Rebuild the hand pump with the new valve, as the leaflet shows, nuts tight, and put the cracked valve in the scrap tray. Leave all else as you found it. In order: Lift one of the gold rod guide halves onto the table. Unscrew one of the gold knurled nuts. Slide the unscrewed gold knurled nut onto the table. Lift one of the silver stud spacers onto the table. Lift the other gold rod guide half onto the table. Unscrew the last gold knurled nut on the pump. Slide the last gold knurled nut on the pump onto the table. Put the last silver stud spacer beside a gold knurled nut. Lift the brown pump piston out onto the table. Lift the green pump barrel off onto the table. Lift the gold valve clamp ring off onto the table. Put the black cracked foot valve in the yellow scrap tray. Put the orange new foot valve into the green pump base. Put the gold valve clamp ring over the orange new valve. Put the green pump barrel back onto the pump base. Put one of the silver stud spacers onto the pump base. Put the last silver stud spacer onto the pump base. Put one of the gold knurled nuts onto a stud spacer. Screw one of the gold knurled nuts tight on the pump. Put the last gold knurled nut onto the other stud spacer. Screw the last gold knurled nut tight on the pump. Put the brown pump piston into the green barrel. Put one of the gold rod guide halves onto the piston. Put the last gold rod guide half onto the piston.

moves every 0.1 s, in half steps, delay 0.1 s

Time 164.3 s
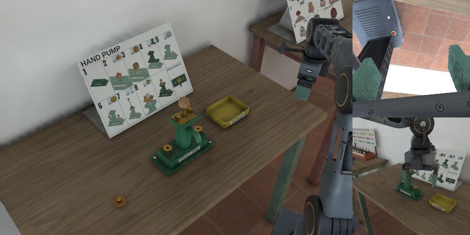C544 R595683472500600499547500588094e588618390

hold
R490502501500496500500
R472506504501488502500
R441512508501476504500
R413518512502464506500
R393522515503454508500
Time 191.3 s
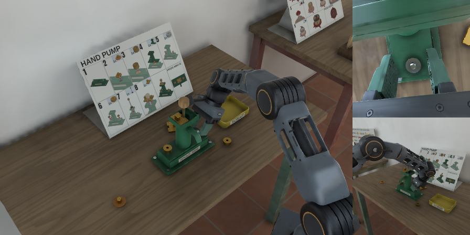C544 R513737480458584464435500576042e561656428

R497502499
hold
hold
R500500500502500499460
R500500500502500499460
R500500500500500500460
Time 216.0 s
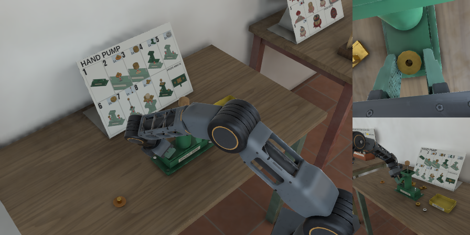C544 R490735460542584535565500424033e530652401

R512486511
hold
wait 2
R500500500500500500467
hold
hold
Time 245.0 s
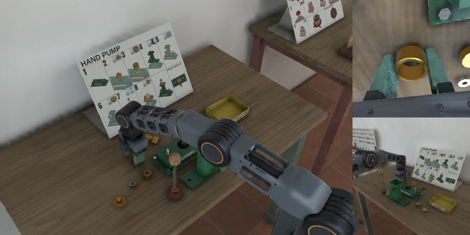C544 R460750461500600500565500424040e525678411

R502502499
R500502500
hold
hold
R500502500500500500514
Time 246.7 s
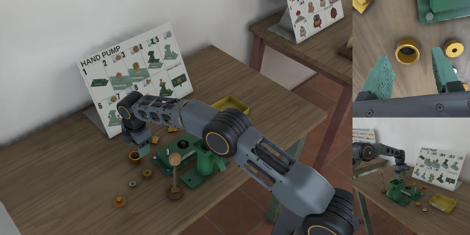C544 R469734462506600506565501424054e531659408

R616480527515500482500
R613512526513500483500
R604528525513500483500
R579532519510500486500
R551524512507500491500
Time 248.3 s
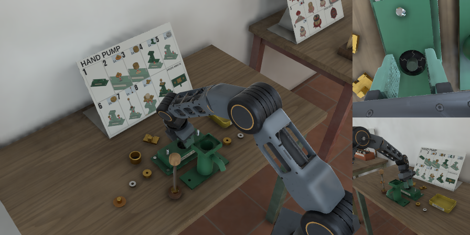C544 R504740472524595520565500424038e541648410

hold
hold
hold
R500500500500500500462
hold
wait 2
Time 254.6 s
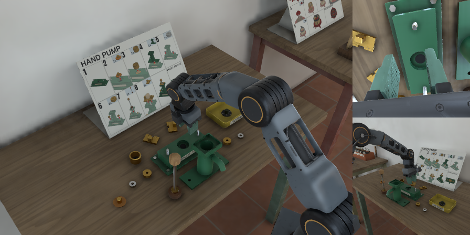C544 R502729472513598512565501424038e546643409

R411502404493502505500
R412504406494502506500
R414510407494500508500
R413514406494500506500
R414522407494500506500
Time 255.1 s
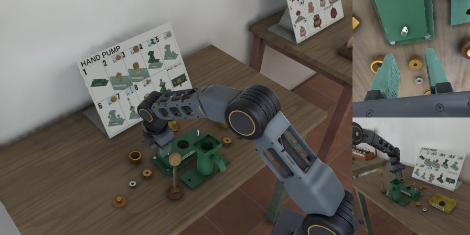C544 R479731448508599507565500424038e536644400

R415526409494500506500
R417534410494500506500
R417538410494500506500
R421540414494500508500
R424538419494500508500
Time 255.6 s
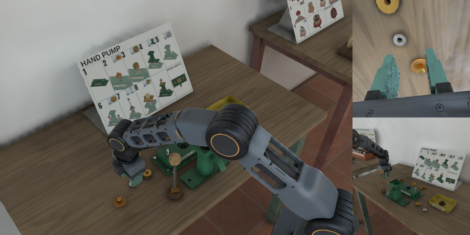C544 R457740424503600502565500424038e525652391

R442530438
R462520458497500503500
R481508481
R494502494
hold
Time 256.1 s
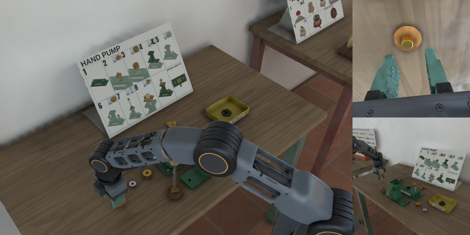C544 R448744414500600500565500424038e520658388

hold
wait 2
R504508505
R507514508
R510520511
R510520511
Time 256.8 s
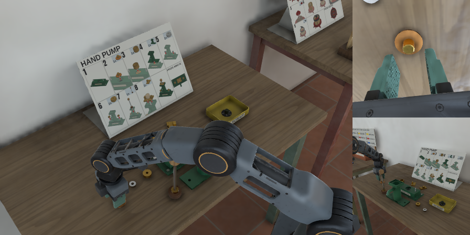C544 R449747416500600500565500424038e520658389

R510520509
R510516509
R505510507
hold
hold
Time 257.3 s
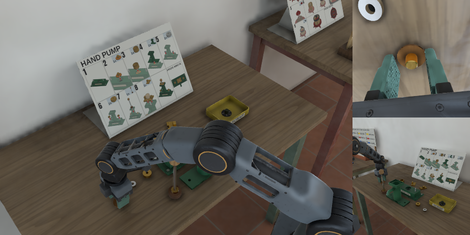C544 R451750417500600500565500424038e520660390

hold
R500500500500498500462
hold
hold
hold
hold
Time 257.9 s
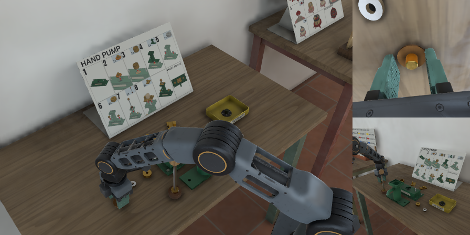C544 R451750417500600500565500424031e520660390

hold
hold
hold
R502496499
R506482506
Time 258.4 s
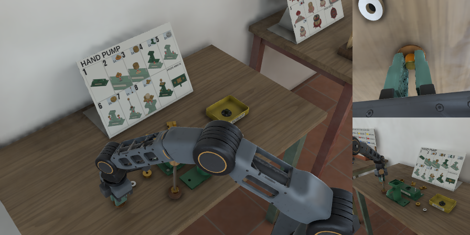C544 R451750417500600500565500424013e520659390

R516468516
R538462542
R561460563
R574458578
R577458581
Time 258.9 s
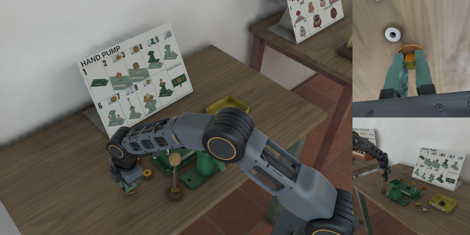C544 R463740429500600500565500424014e528650394

R577460581
R578460583
R578462583
R581464584
R581476584
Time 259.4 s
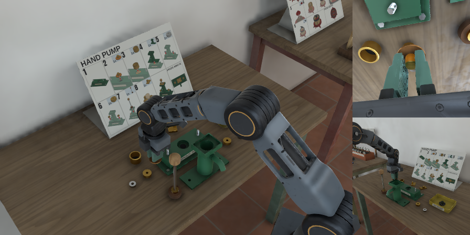C544 R483730451500600500565500424014e540642402

R581492584
R575518580
R568542571
R544550546
R523544522
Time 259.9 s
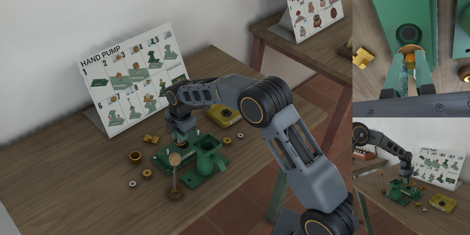C544 R501736469500600499565499424014e547645412

R507526508
hold
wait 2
R499500498
R499504496
R499508496501502502500
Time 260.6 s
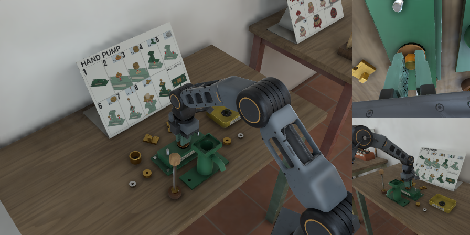C544 R502739470500600500565500424014e547646413

R499510498
R500510500
R500512500
R500512500
R500510500
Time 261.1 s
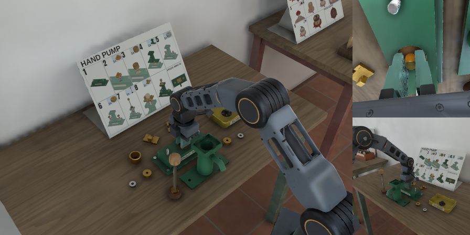C544 R502743470499600500565500424014e546647414

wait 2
R500504500500500500540
R500502500500500500540
R500502500500500500540
R500500500500500500540
R500500500500500500540
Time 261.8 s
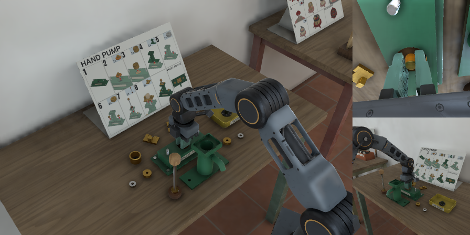C544 R502743470500600500565500424022e546648414

R500494500
R495482498
R487466492
R461454486
R436450480
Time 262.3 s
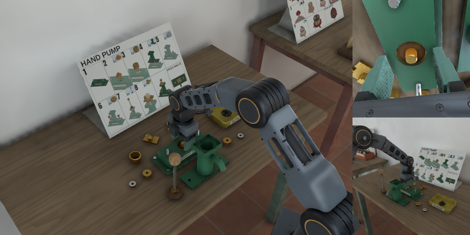C544 R500738469500600500565500424057e546645412

R408454475
R393466472
R388496472
R393526472
R402552475
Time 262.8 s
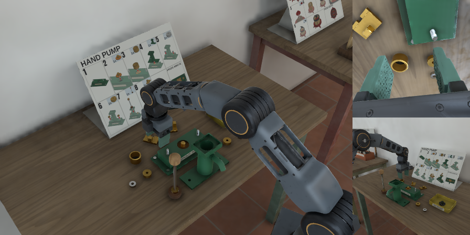C544 R475731462500600500565500424057e533657409

R416566479
R438560486
R461544491
R482522496
hold
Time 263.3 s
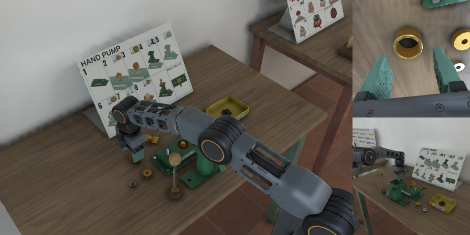C544 R458744458500600500565500424057e524676409

hold
hold
hold
R504508505
R507516508
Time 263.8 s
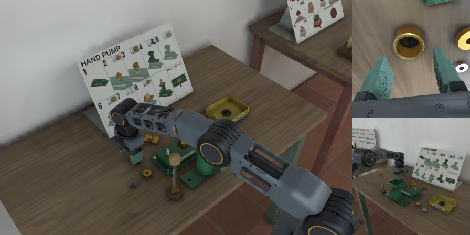C544 R458744458500600500565500424057e524676409

R510522509
R512522509500498500500
R512522509
R509520507
R504512505
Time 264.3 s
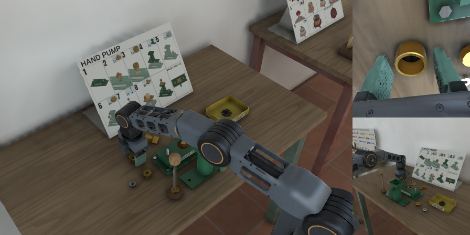C544 R460750461500600500565500424057e525678411

hold
R500500500
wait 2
R500500500500500500460
R500500500500500500460
R500500500500500500460
hold
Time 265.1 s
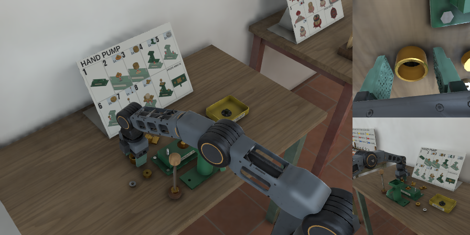C544 R461751461500600500565500424057e525678411

hold
R500500500500500500460
R500500500500500500460
hold
R500496500
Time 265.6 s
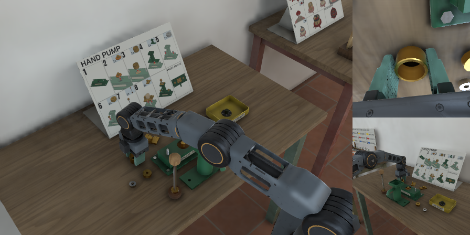C544 R460751461500600500565500424040e525678411

R504484501
R514468504
R539454509
R565442517
R583440519
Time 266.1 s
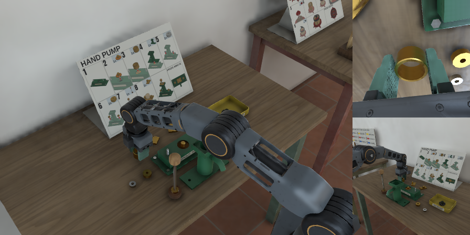C544 R468742463499600500565501424040e530665411

R592440520
R597452521
R599464522
R599488522499502498500
R592510520
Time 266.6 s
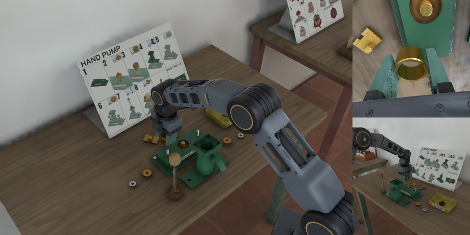C544 R493732468499600500565501424040e544646411

R562526514
R533528509
R512520504
R504508501
hold
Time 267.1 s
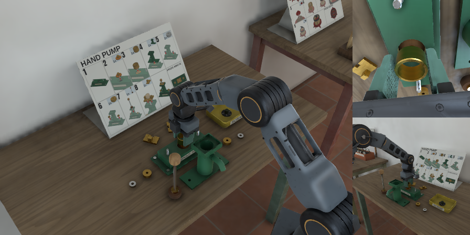C544 R502737470500600500565500424040e547645413

hold
hold
R498504501
R500508500
R499512498
R499512498
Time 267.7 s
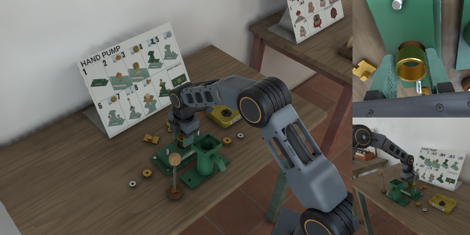C544 R502739470500600500565500424040e547646413

R500512500
R500512500
R500510500
R500510500
R500510500
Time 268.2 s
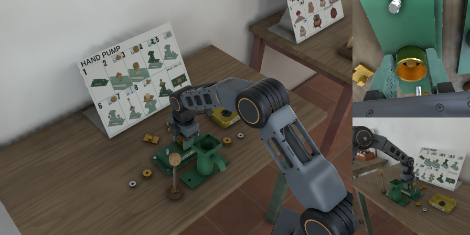C544 R502742470500600500565500424040e546647414

hold
hold
R500502500500500500540
R500500500500500500540
R500500500500500500540
R500498500500500500538
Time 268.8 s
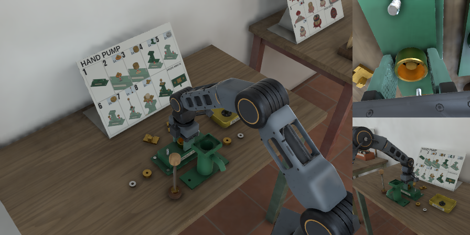C544 R502743470500600500565500424053e546647414

R500496500
R498494501
R495484498
R492466494
R493442492
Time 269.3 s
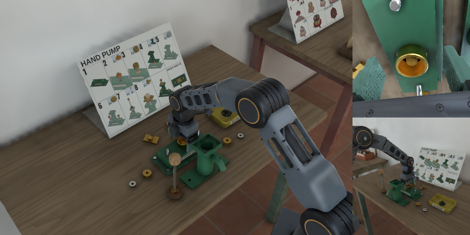C544 R501739470500600500565500424082e546646413

R495422491
R502402489
R512396481500498500500
R532416459
R551450435
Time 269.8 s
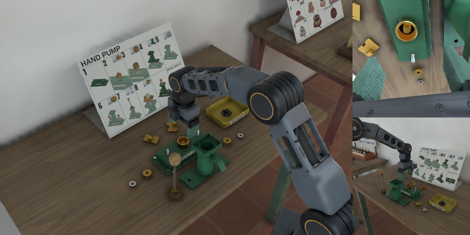C544 R503716464499600500565501424082e553633404

R561484421
R562508418
R547518436
R532514459
R514508480
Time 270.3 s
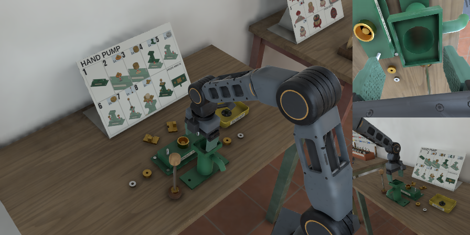C544 R517716447499600500565501424082e563622391

R506504494
hold
hold
R503510503
R506520506
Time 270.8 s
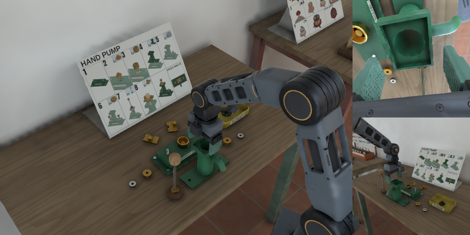C544 R517717447500600500565500424082e563622391

R510526509
R512526509
R512526509
R509524507
R504514505
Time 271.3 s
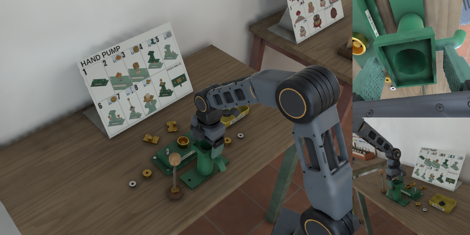C544 R520724449500600500565500424082e562624395

hold
R500500500
hold
R500500500499500498460
R500500500499500498460
R500500500500500500460
hold
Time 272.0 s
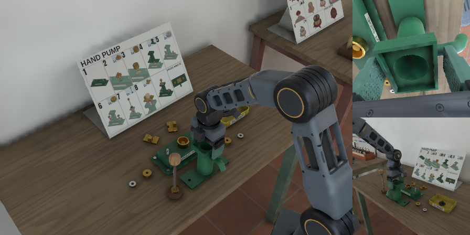C544 R520725449500600500565500424074e561625395

R500500500500500500460
R500500500500500500460
R500500500500500500490
R500500500500500500490
R500498500500500500490
R498488501
R497472503
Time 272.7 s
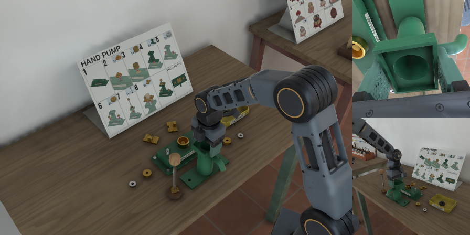C544 R520724449500600500565500424062e562625395

R489444512
R480424522
R473410531
R467416537
R460436548
